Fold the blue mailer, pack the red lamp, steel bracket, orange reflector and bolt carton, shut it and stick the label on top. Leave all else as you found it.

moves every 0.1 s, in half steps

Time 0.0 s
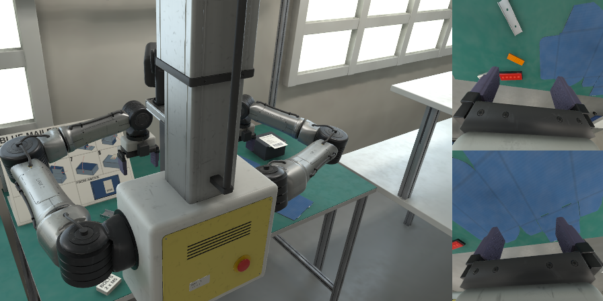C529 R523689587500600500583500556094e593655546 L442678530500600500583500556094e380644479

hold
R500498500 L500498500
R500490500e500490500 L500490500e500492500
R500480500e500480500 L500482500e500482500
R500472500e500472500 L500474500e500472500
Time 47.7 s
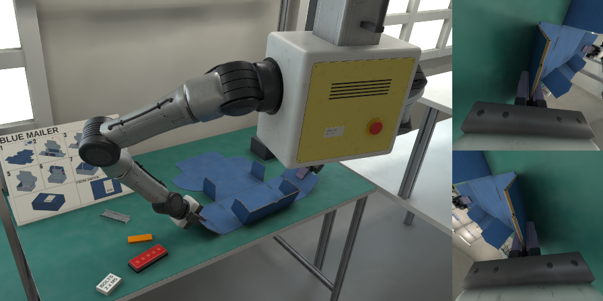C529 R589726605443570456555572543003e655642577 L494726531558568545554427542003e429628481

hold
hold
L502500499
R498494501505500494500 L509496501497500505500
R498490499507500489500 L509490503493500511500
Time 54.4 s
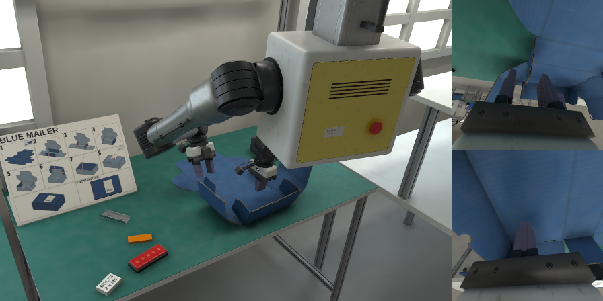C529 R545719569500600500438500579000e612632592 L494711577526591467579500561040e457644519

R500566500 L509542495
R501560502 L507538496500498500495
R501546502 L505530496
R501528502 L506522494500500500495
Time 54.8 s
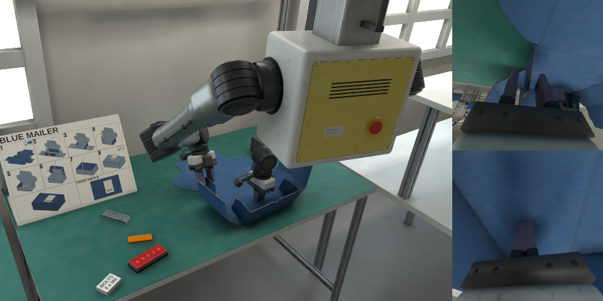C529 R545731569500600500439500579000e609638588 L496719576526591467579500562032e461647519

R500512500 L503512495
R500508500 L499504498500500500495
hold
L500500500500500500495
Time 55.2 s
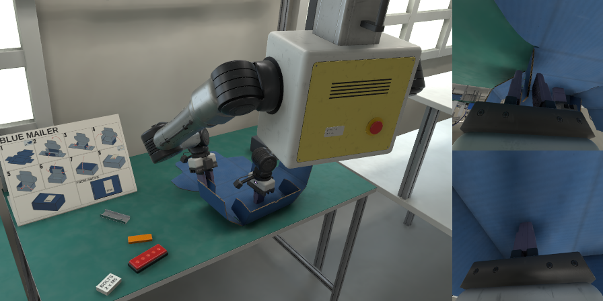C529 R545732569500600500438500579000e609638587 L496721575526591467579500562022e462647519

hold
L500500500500500500495
hold
L498498501500500500497
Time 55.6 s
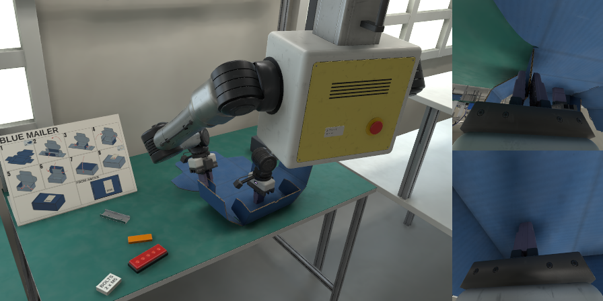C529 R545732569500600500438500579000e609638587 L496721576526591467579500562012e462647519

hold
L499498498500500500497
L499500498
L499500498500500500497
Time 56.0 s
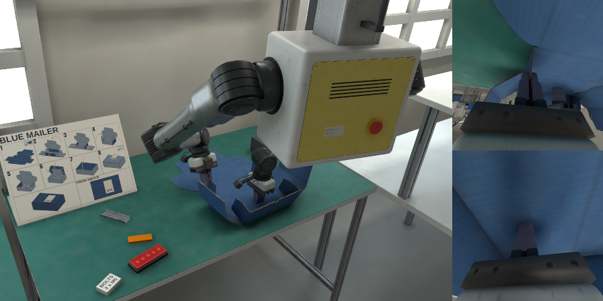C529 R545732569500600500438500579000e609638587 L497721576526591467579499562003e462647519

R500512500 L501498496501500502500
R500514500 L506494492504500505500
R500516500 L516486483509500510505
R500516500500500500500 L524480470514500510500
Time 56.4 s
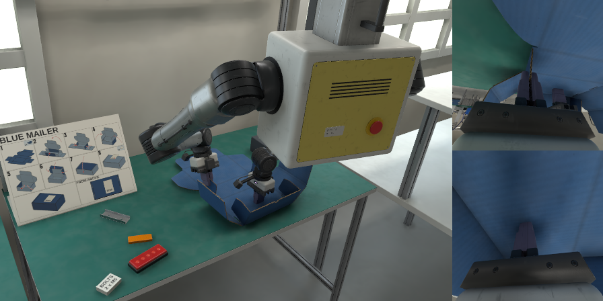C529 R545732569500600500438500579000e609638587 L497720575521594472579500562002e459647516

L533478458516500512500e467498466
L538484453516502512500
L542492452518504511500
L542504452519504513500
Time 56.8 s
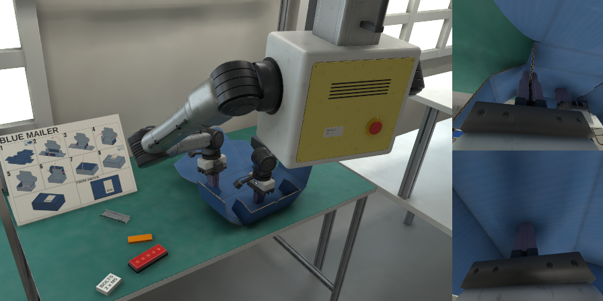C529 R545732569500600499438501579000e609638587 L502716568509599488578500563003e453647509

L543514449519504515500
L543522449519504515500
L540532452521502514500
L537538457521502514500
